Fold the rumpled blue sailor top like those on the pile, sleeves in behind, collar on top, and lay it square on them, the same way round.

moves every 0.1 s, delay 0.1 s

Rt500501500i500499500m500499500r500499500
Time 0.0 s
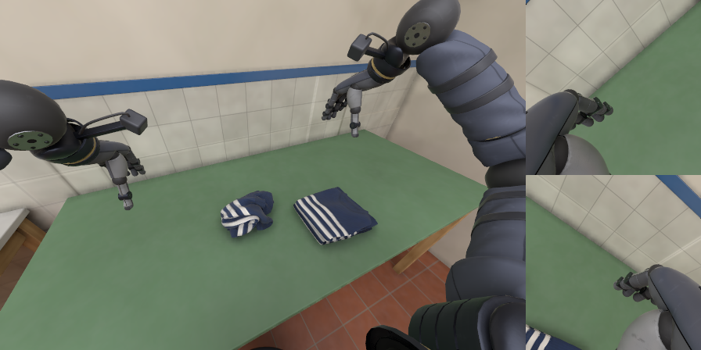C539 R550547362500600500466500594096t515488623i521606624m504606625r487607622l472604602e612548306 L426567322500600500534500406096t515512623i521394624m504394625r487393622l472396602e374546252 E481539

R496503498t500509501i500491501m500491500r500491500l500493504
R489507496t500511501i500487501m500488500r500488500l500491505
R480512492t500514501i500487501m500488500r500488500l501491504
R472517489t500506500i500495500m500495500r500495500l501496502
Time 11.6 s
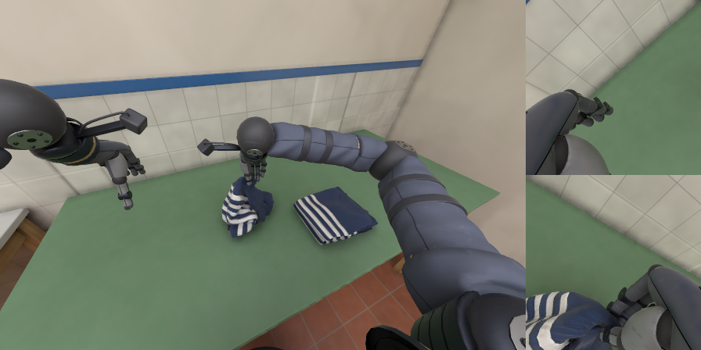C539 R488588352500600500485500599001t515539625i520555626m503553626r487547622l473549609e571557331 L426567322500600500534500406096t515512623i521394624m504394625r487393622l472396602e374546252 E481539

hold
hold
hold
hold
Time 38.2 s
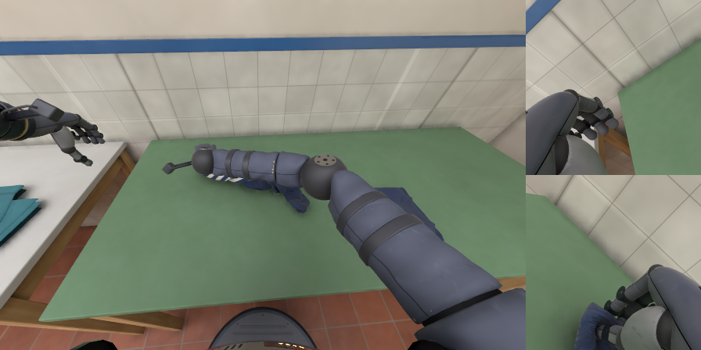C546 R442618376488594532467466588000t517540625i523556627m503553626r488547622l473549609e531568311 L389570337497598517518517403060t515491624i521416626m504415625r488415622l472413609e361552236 E500546

R500499500 L500500500
hold
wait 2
R501499495500499500500 L504498504500502500500t500498500i500501500m500502500r500502500l500501500
R501497488 L508497509500505500500t500497500m500501500r500505500l500505500
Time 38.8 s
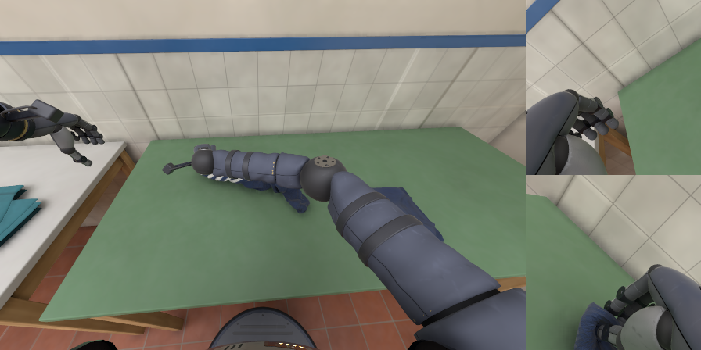C546 R441618376488594532467466588000t517540625i523556627m503553626r488547622l473549609e532568312 L389571337497598517518517403060t515491624i521416626m504415625r488415622l472413609e361552237 E500546

R502496482500498500500 L513495515500508500500t500486499i500507499m500504499
R502496478500497499500 L516494518500510500500t500498500i500501500m500501500
R502496476500497499500 L518494520500512500500t501487498i500508499m500505499
R501496476499497500500 L517494520500512500500t500504500i500500501m500502500
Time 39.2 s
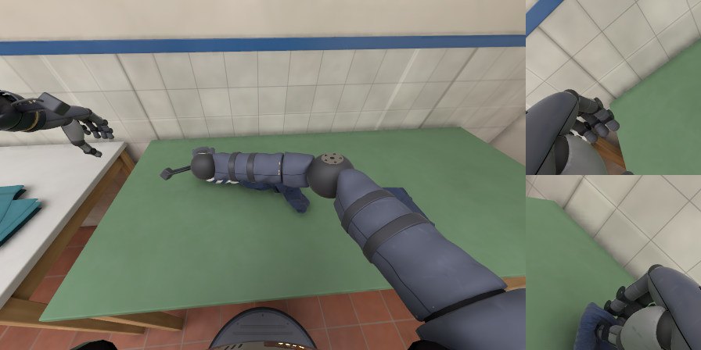C546 R442617369487594532464465587000t517540625i523556627m503553626r488547622l473549609e535567313 L394569343499599517507517402048t515482624i521421625m504418625r488420622l472418609e362554244 E500546

R502496476499497500500e510505502 L517493520501511500500m500502500
R503495476500497500500e512511501 L517494520501511500500i500498500
R505496477500497500500e513511500 L518496519500511500500e506501525
R507497480500497500500e512504501 L519499519500511500500e507499523
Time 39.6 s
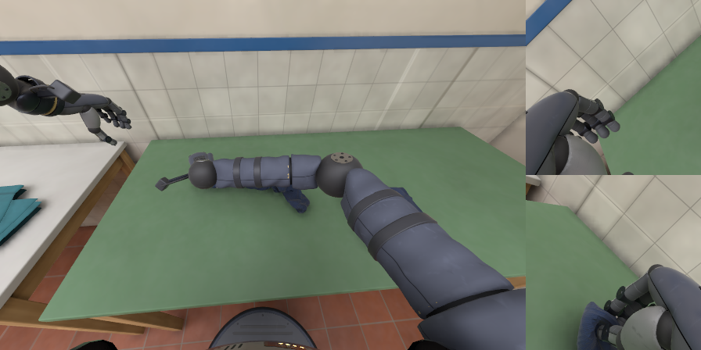C546 R443614357485594531460466585000t517540625i523556627m503553626r488547622l473549609e542569314 L403566353503598517487517402049t515485624i521421626m504421625r488420622l472418609e365556258 E500546

R509499482 L520502518501510501500
R511500483499498500500 L520504518501509500500
R513500485499497500500e515494503 L520504518500508500500
R513500485e514492503 L520504518500509500500
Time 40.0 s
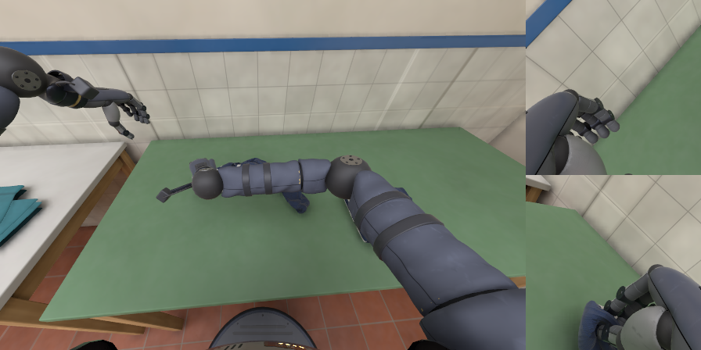C546 R448614349484594530457466584000t517540625i523556627m503553626r488547622l473549609e548569315 L411567362505598517473518405050t515486624i521421625m504421625r488420622l472418609e369557268 E500546

R513500484500498500500e513496502 L520504518500509500500
R512500484500497499500e514499501 L520504517500509500500
R512500485 L520504517500509500500
R512500485500498500500 L519504517501508500500
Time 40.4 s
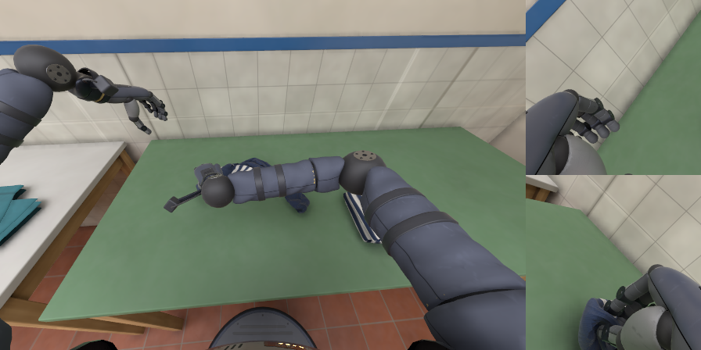C546 R453614343484594530454466582000t517540625i523556627m503553626r488547622l473549609e554568315 L420569369507599515460517410050t515486624i521421625m504421625r488420622l472418609e374559277 E500546

R510500487500498500500 L516503514501507500500
R507500491 L511502510500505500500
R503500495499499500500 L506501505
hold
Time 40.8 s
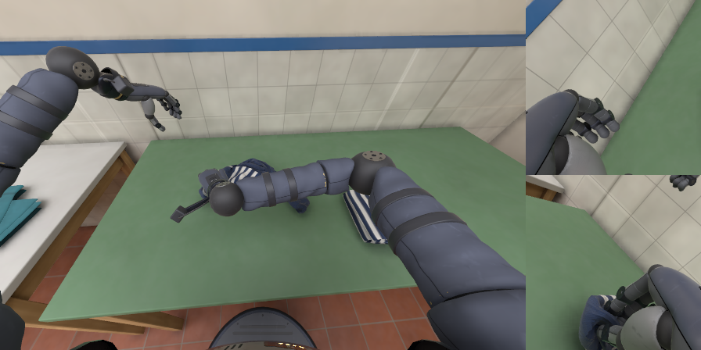C546 R457614338483594530452466581000t517540625i523556627m503553626r488547622l473549609e557568315 L426570375508599515452517414050t515486624i521421625m504421625r488420622l472418609e378559283 E500546

hold
hold
hold
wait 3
L503502500500503500500
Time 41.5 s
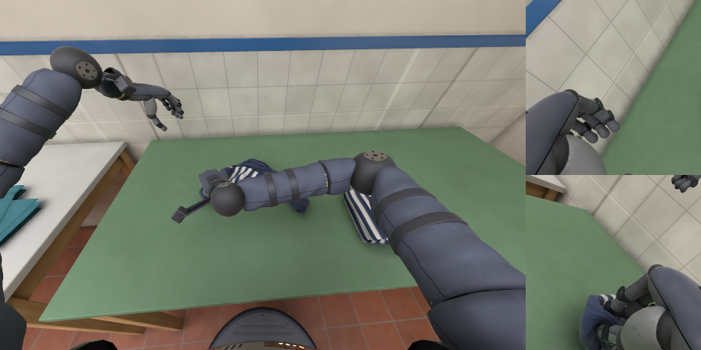C546 R457614338483594529452466581000t517540625i523556627m503553626r488547622l473549609e557568315 L426570375508599515452517414050t515486624i521421625m504421625r488420622l472418609e378559283 E500546

L507504499500507501500
L511507498499510502500
L514509498498512502500
L515511497498514502500
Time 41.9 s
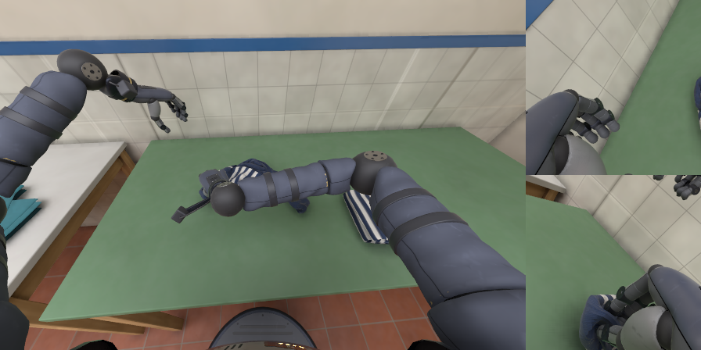C546 R457614338483594529452466581000t517540625i523556627m503553626r488547622l473549609e557568315 L431573375508599513440515421050t515486624i521421625m504421625r488420622l472418609e380561285 E500546

L515511497498514502500
L515511497499514503500
L515510497499514503500
L516510498498513502500
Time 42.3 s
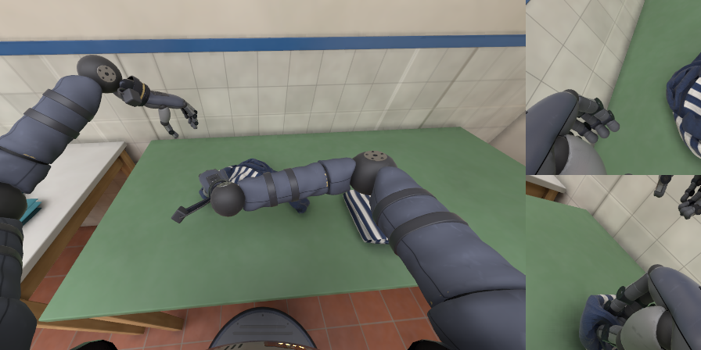C546 R457614338483594529452466581000t517540625i523556627m503553626r488547622l473549609e557568315 L437578373506599509424511436050t515486624i521421625m504421625r488420622l472418609e384562289 E500546

L516510498498513502500
L515511497498514502500
L515510497498514503500e511499510
L515510497499514503500
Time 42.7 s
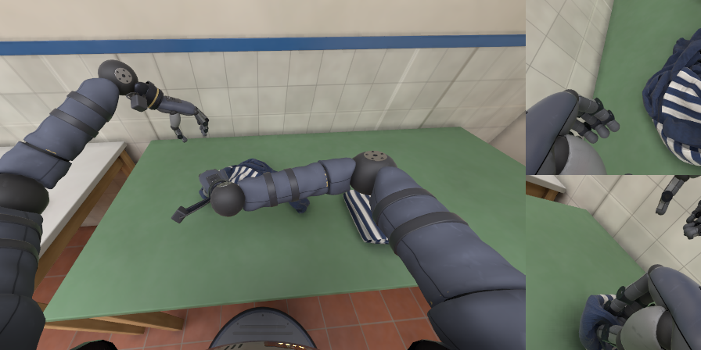C546 R457614338483594529452466581000t517540625i523556627m503553626r488547622l473549609e557568315 L444583372504600504412506453050t515486624i521421625m504421625r488420622l472418609e389563294 E500546

L516510497499513502500
L516511497498513502500
L515510498498513502500
L512508498499511502500
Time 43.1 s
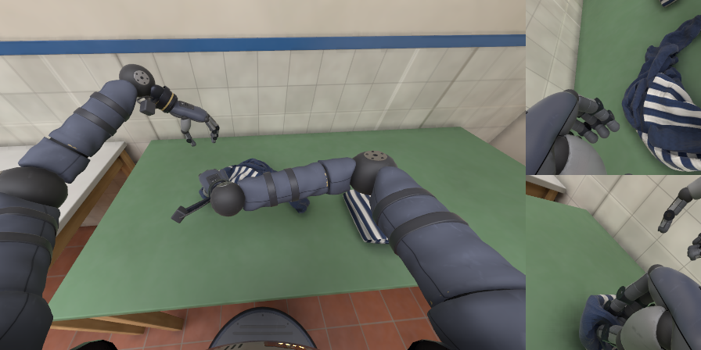C546 R457614338483594529452466581000t517540625i523556627m503553626r488547622l473549609e557568315 L450587371502600502404502471050t515486624i521421625m504421625r488420622l472418609e395564299 E500546

L508506498499508502500
L504503499
hold
hold
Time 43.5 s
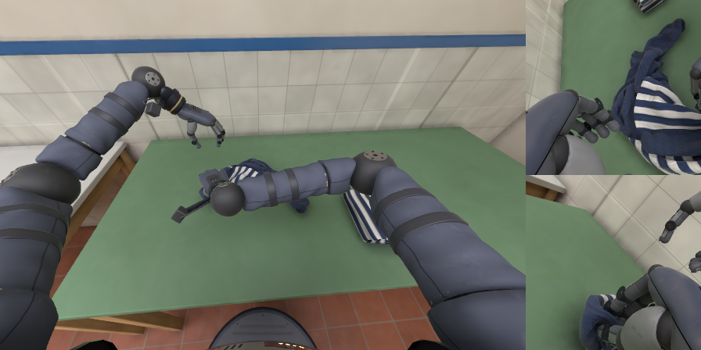C546 R457614338483594529452466581000t517540625i523556627m503553626r488547622l473549609e557568315 L452589371500600501402500478050t515486624i521421625m504421625r488420622l472418609e397564300 E500546

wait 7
L503504499500503500500t500495500i500505500m500505500r500505500l500504500
L507510499500506500500m500510500r500510500l500510500
L511516499500509500500t500495500i500505500m500505500r500505500l500505500
L513519499500511500500t500496500i500504500m500505500r500505500l500504500
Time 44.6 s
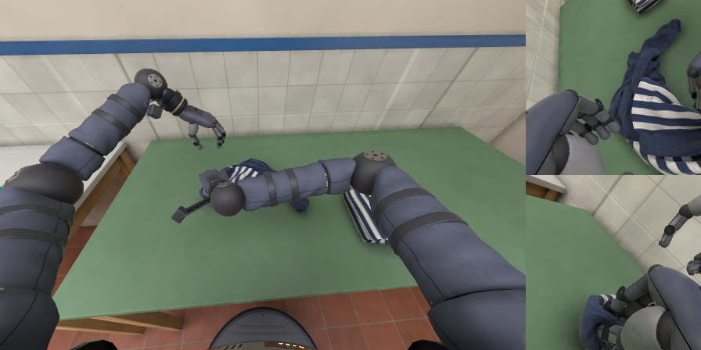C546 R457614338483594529452466581000t517540625i523556627m503553626r488547622l473549609e557568315 L454592370500600501401500484041t515482624i521425625m504427625r488426622l472425609e400566302 E500546

L513521499500512500500t500496500i500504500m500503500r500503500l501502500
L514522499500512500500i500504500
L513521499500511500500t500496500
L511520499500510500500t500494499i500503500m500501500l500501500
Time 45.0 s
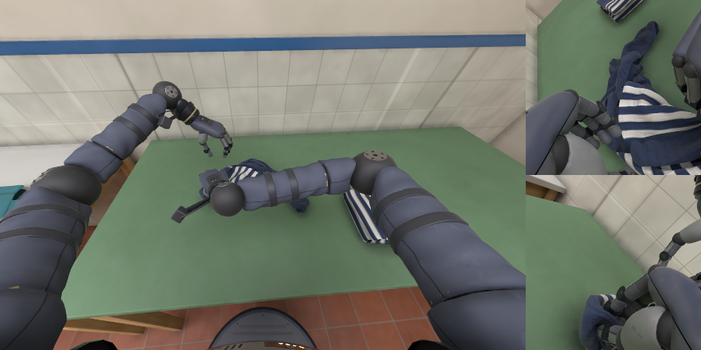C546 R457614338483594529452466581000t517540625i523556627m503553626r488547622l473549609e557568315 L460601370500600500400500502033t515478624i521430625m504431625r488430622l473427609e406570304 E500546

L509519499500507500500t500498500i500501500m500500501
L507517499500504500500t500495499i500503500m500501500e506504502
L505516500t500501501i500499500m500499500
L504515500
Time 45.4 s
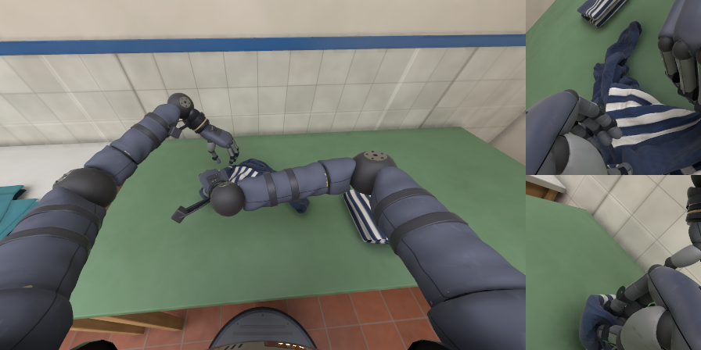C546 R457614338483594529452466581000t517540625i523556627m503553626r488547622l473549609e557568315 L464610370500600500401500511027t515473624i521432625m504431625r488430622l473428610e409573305 E500546

L503513500m500499500
L502509500
hold
hold
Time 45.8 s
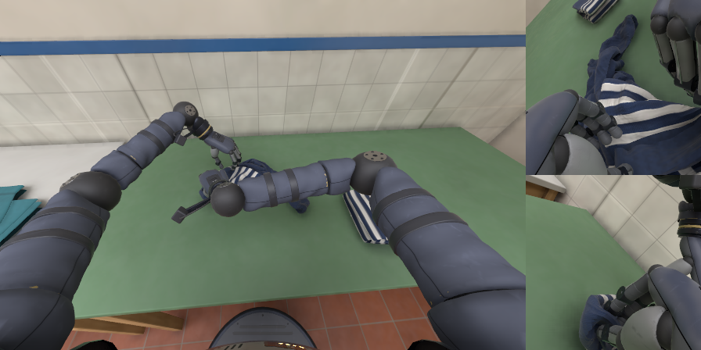C546 R457614338483594529452466581000t517540625i523556627m503553626r488547622l473549609e557568315 L465615370500600500401500511030t515475625i521431625m504430625r488430622l473428610e410575305 E500546

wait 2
L500500500
L500502500
L500505500
L501507500
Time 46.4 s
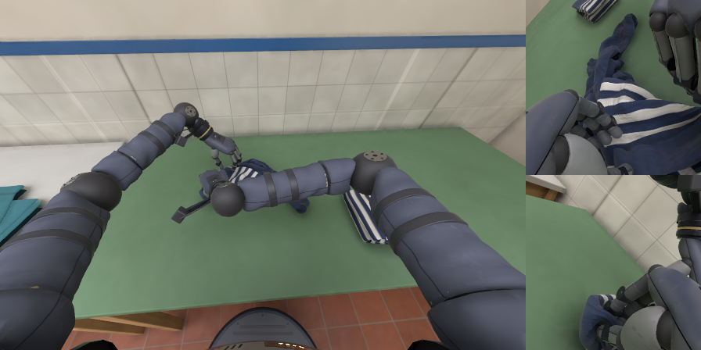C546 R457614338483594529452466581000t517540625i523556627m503553626r488547622l473549609e557568315 L465615370500600500401500511030t515475625i521431625m504430625r488430622l473428610e410575305 E500546

L501509500
L501510501
L500510501
L500508500
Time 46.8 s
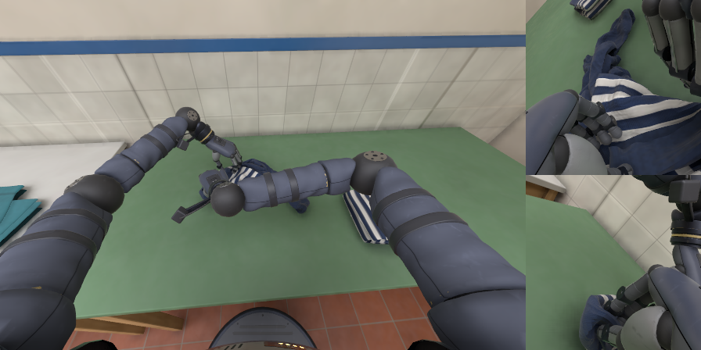C546 R457614338483594529452466581000t517540625i523556627m503553626r488547622l473549609e557568315 L465619370500600500401500511030t515475625i521431625m504430625r488430622l473428610e411577305 E500546

L500505500
L500502500500500501500
hold
L500500500
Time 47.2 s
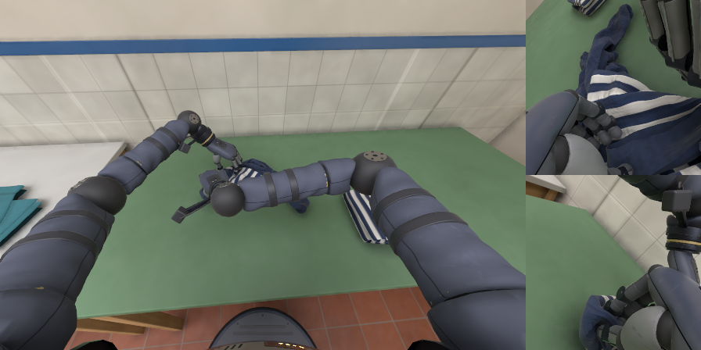C546 R457614338483594529452466581000t517540625i523556627m503553626r488547622l473549609e557568315 L465621370500600500401500511030t515475625i521431625m504430625r488430622l473428610e411577305 E500546

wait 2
Lt500494500i500504500m500505500r500505500l500505500
hold
Lt500494500i500504500m500505500r500505500l500505500
Lt500495500i500504500m500505500r500505500l500506500
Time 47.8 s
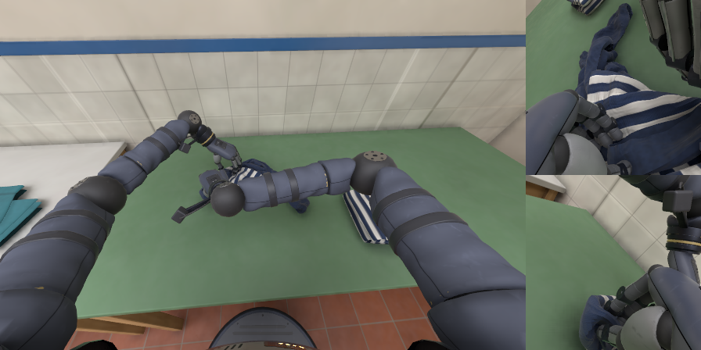C546 R457614338483594529452466581000t517540625i523556627m503553626r488547622l473549609e557568315 L465621370499600500401499511020t515470625i521434625m504435625r488435622l472433610e411577305 E500546

Lt500495500i500504500m500505500r500505500l500506500
Lt500495500i500504500m500505500r500505500l500506500
Lt500495500i500505500m500505500r500505500l500506500
Lt500494500i500505500m500505500r500505500l500506500
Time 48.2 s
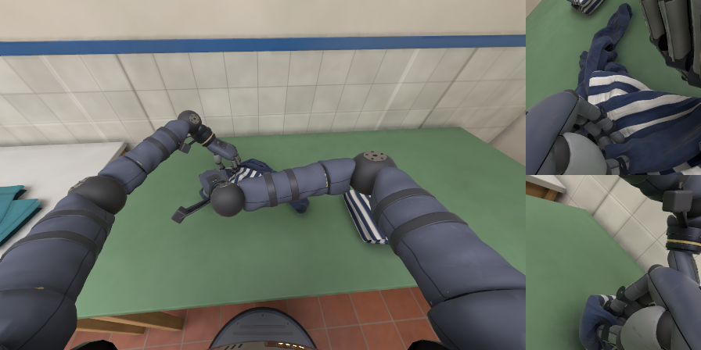C546 R457614338483594529452466581000t517540625i523556627m503553626r488547622l473549609e557568315 L465621370499600500401499511010t515465625i521439625m504441626r488441622l472440610e411577305 E500546

Lt500494500i500505500m500505500r500505500l500506500
Lt499494500i500505500m500506500r500505500l500506500
Lt499493499i500505500m500506499r500505500l500506500
Lt500493499i500506500m500506499r500506500l501506499
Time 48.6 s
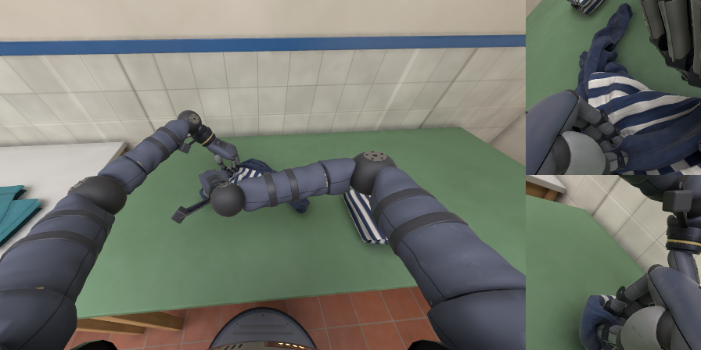C546 R457614338483594529452466581000t517540625i523556627m503553626r488547622l473549609e557568315 L465621370499600500401499511000t515460626i521445626m504446626r488447622l472447610e411577305 E500546

Lt500493499i500506500m500507499r500506500
Lt500497499i500507499m500507499
Lt500492497m500504498
Lt502477492i499512495m501507496
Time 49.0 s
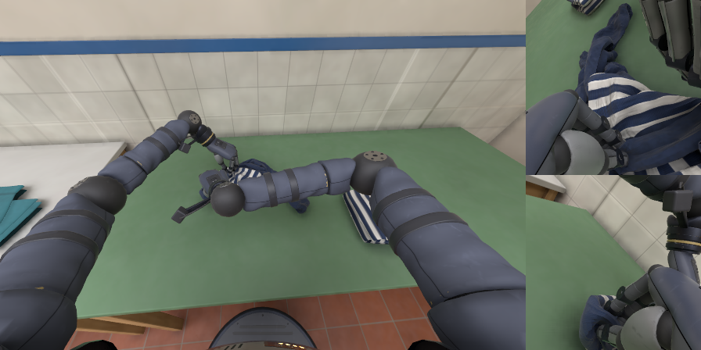C546 R457614338483594529452466581000t517540625i523556627m503553626r488547622l473549609e557568315 L465621370499600500401499511000t515461626i521448626m504449627r488452622l473451609e411577305 E500546

Lt503465485i498517492m501509494
Lt504461482i497520491m501511494
hold
hold
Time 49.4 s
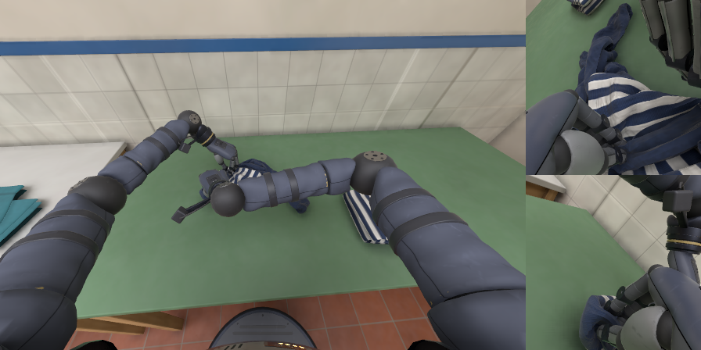C546 R457614338483594529452466581000t517540625i523556627m503553626r488547622l473549609e557568315 L465621370499600500401499511000t515456625i523448626m504447627r488453622l473451609e411577305 E500546

hold
Li496519491
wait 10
L499496501
L497491503
L495486505
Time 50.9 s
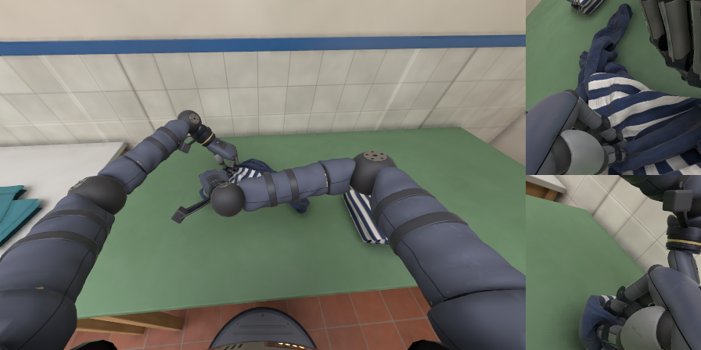C546 R457614338483594529452466581000t517540625i523556627m503553626r488547622l473549609e557568315 L465620371499600500401499511000t515456625i522448626m504447627r488453622l473451609e411577305 E500546

L494483507500501499500
L494480507500500499500
L494481507500499500500
L494481507500497500500
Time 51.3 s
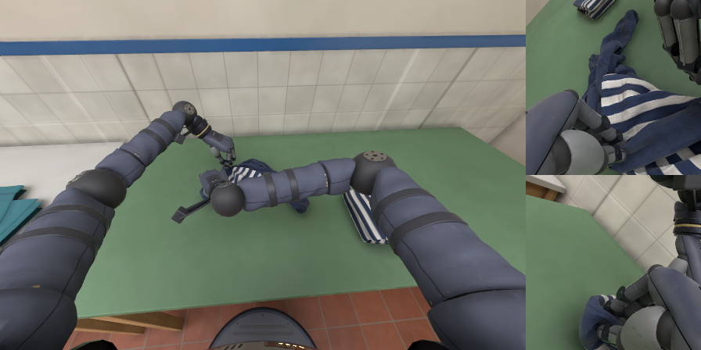C546 R457614338483594529452466581000t517540625i523556627m503553626r488547622l473549609e557568315 L462613373500600500401500511000t515456625i522448626m504447627r488453622l473451609e412572307 E500546

L494481507500496500500
L493480507500494500500
L493481507500494500500
L494485506500495500500e497488501
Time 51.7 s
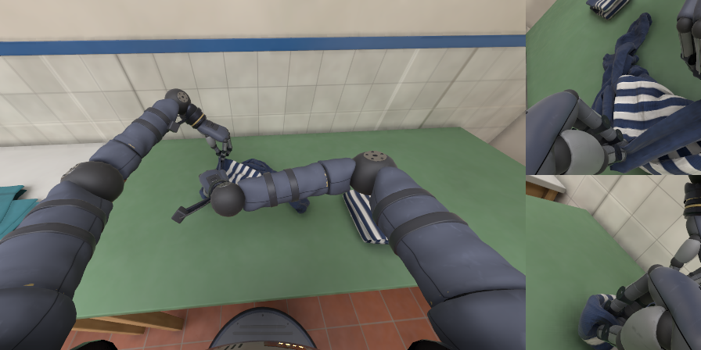C546 R457614338483594529452466581000t517540625i523556627m503553626r488547622l473549609e557568315 L459606376500600500400500505000t515456625i522448626m504447627r488453622l473451609e412569308 E500546

L496489504500496500500
L498494502
hold
hold
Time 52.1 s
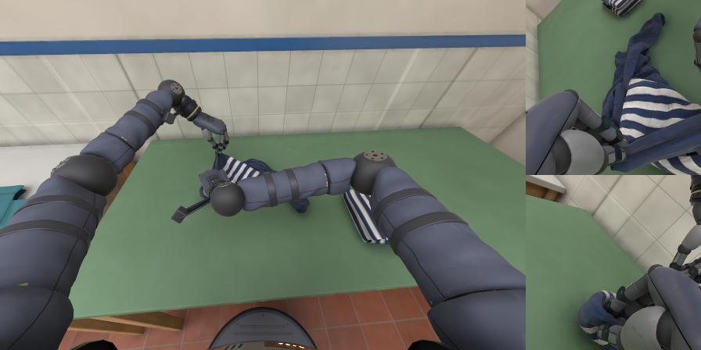C546 R457614338483594529452466581000t517540625i523556627m503553626r488547622l473549609e557568315 L458601378501600500400501499000t515456625i522448626m504447627r488453622l473451609e411565308 E500546

hold
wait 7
R503492501501501500500 L499495501501498499500
R506483503501502500500 L499488503501495498500
R510473505501504500500 L498481505501493496500
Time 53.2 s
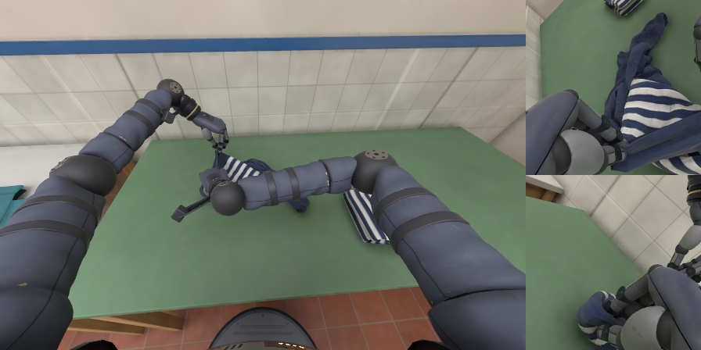C546 R458611338483594530453465581000t517540625i523556627m503553626r488547622l473549609e558566316 L457598379502600500400502496000t515456625i522448626m504447627r488453622l473451609e410565307 E500546

R512467507501505500500 L498477507501491495500
R513464507501505501500 L498476508501490495500
R514463508501506501500 L499475508501490495500
R514463508501506500500 L498475507501490495500
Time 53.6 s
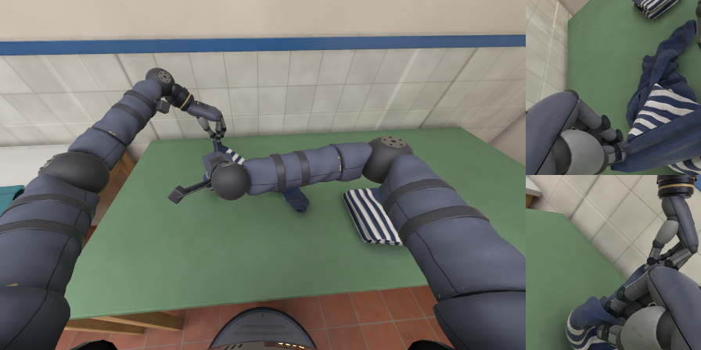C546 R464596342485593533461464584000t517540625i523556627m503553626r488547622l473549609e562557316 L457588382509600503402510482000t515456625i522448626m504447627r488453622l473451609e408562307 E500546

R513464507501505500500 L498475507501490495500
R512464507501505501500e507483499 L498474506501491494500
R512463506502505501500e507485499 L499472505502492494500
R512463505504504501500 L499469502503493494500
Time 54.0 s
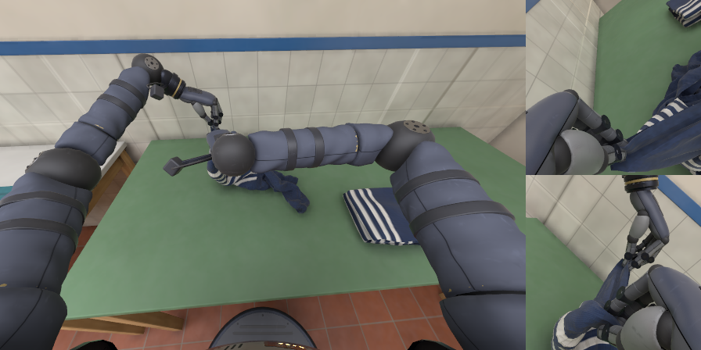C546 R469580345486592536467462586000t517540625i523556627m503553626r488547622l473549609e565550316 L456577385517598506407518469000t515455625i522448626m504447627r488453622l473451609e406560306 E500546

R511463504505503501500 L500466500503493494500
R510463503505503501500 L500465499503494494500
R510462503505503501500 L500464499503494494500
R511462503506503501500 L500464499503494494500
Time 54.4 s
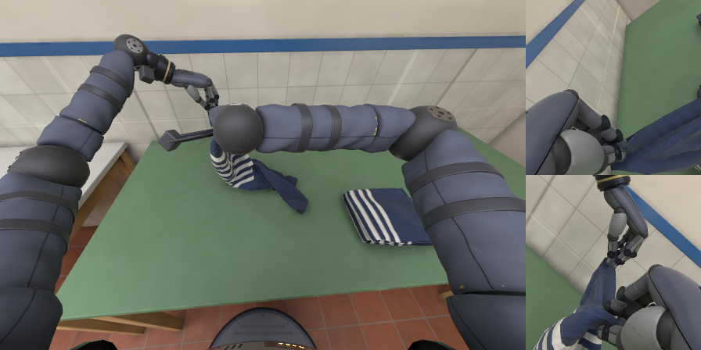C546 R473566347487590542472455585000t517540625i523556627m503553626r488547622l473549609e567544315 L457564385524596512411527462000t515455625i522448626m504447627r488453622l473451609e404557305 E500546

R511462503506503502500e504489496 L500464499503494494500e494488497
R510462503505503502500e506484495 L500464499503494493500e494487497
R510462503505503502500 L500464499503494494500
R510462503506502501500 L500463499503495494500
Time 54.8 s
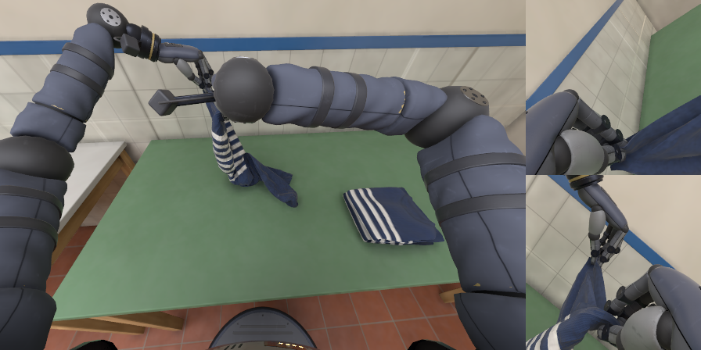C546 R478546349486585551477447582000t517540625i523556627m503553626r488547622l473549609e570533312 L457546385532593520419538455000t515455625i522448626m504447627r488453622l473451609e401551303 E500546

R511463503506502501500 L500465498503495494500
R510462503505503502500 L501465499504494493500
R510463503505503502500 L501464499504494493500
R509463503506502502500 L501463498504495493500
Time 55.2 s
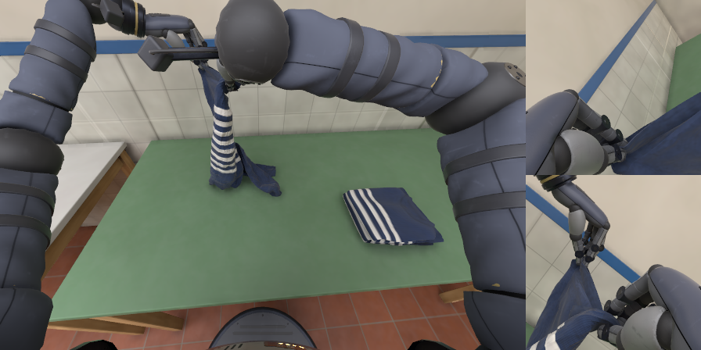C546 R483530351487580558482440578000t517540625i523556627m503554626r488547622l473549609e573526310 L457530385539588528427548451000t515455625i522448626m504447627r488453622l473451609e400546302 E500546

R509461502507502502500 L502463497504495494500
R509461501507501501500 L503463497505496493500e499486498
R508462500508501501500 L503462497506496493500
R507462500508501502500 L502462497507496493500
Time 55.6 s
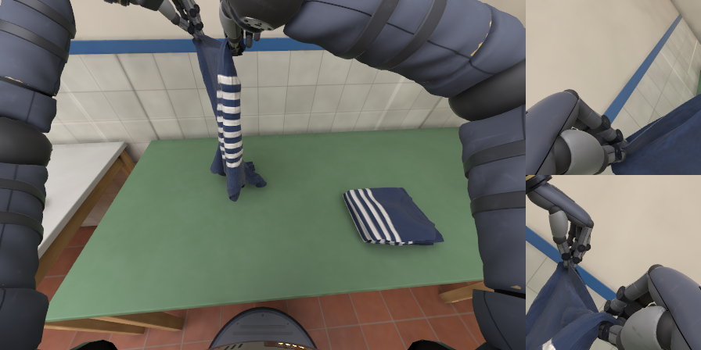C546 R486513352486573567484432572000t517540625i523556627m503554626r488547622l473549609e575519306 L458513384546581537436559451000t515455625i522448626m504447627r488453622l473451609e400541302 E500546

R507462501508501502500e502490494 L503462496507496493500
R508462501507501501500e502490494 L503462496506496493500
R508462500507501501500e502489493 L503462497506497493500
R508462500508501502500 L503462497506497492500
